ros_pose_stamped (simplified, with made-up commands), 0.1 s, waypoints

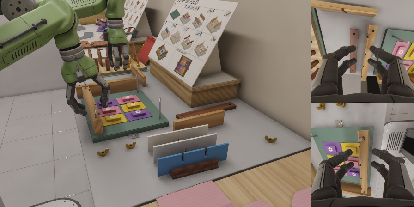R 321 -96 84, 20 1 -98, -98 0 -20, 46, tips 19 -31 146, 18 31 146, -18 31 147, -18 -30 146. L 470 180 104, -1 1 -100, 8 -100 -1, 31, tips 18 24 146, 18 -23 146, -18 -22 146, -18 22 146. Base. Camera 256 -749 407, 33 83 -45, 93 -38 -1
right_pose: {position: {x: 0.3212, y: -0.0963, z: 0.0841}, orientation: {x: -0.702, y: 0.705, z: -0.071, w: 0.075}}
right_gripper: {position: 0.0459}
right_thumb: {thumb_x: 0.0185, thumb_y: -0.0307, thumb_z: 0.1463}
right_index: {index_x: 0.0184, index_y: 0.0312, index_z: 0.1464}
right_middle: {middle_x: -0.0184, middle_y: 0.0312, middle_z: 0.1466}
right_ring: {ring_x: -0.0184, ring_y: -0.0302, ring_z: 0.1462}
left_pose: {position: {x: 0.4703, y: 0.1798, z: 0.1039}, orientation: {x: -0.999, y: -0.041, z: 0.003, w: 0.005}}
left_gripper: {position: 0.0310}
left_thumb: {thumb_x: 0.0185, thumb_y: 0.0242, thumb_z: 0.1457}
left_index: {index_x: 0.0184, index_y: -0.0228, index_z: 0.1457}
left_middle: {middle_x: -0.0184, middle_y: -0.0222, middle_z: 0.1458}
left_ring: {ring_x: -0.0184, ring_y: 0.0224, ring_z: 0.1456}
base: {forward: 0.0000, left: 0.0000, turn_left: 0.000}

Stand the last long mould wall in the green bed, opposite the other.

right_pose: {position: {x: 0.3199, y: -0.0986, z: 0.1177}, orientation: {x: -0.672, y: 0.734, z: -0.069, w: 0.067}}
right_gripper: {position: 0.0471}
right_thumb: {thumb_x: 0.0185, thumb_y: -0.0313, thumb_z: 0.1463}
right_index: {index_x: 0.0184, index_y: 0.0323, index_z: 0.1464}
right_middle: {middle_x: -0.0184, middle_y: 0.0323, middle_z: 0.1465}
right_ring: {ring_x: -0.0184, ring_y: -0.0314, ring_z: 0.1461}
left_pose: {position: {x: 0.4749, y: 0.1583, z: 0.0917}, orientation: {x: -1.000, y: -0.002, z: -0.001, w: 0.001}}
left_gripper: {position: 0.0338}
left_thumb: {thumb_x: 0.0185, thumb_y: 0.0256, thumb_z: 0.1464}
left_index: {index_x: 0.0184, index_y: -0.0252, index_z: 0.1464}
left_middle: {middle_x: -0.0184, middle_y: -0.0258, middle_z: 0.1465}
left_ring: {ring_x: -0.0184, ring_y: 0.0251, ring_z: 0.1464}
base: {forward: -0.0005, left: 0.0003, turn_left: 0.000}
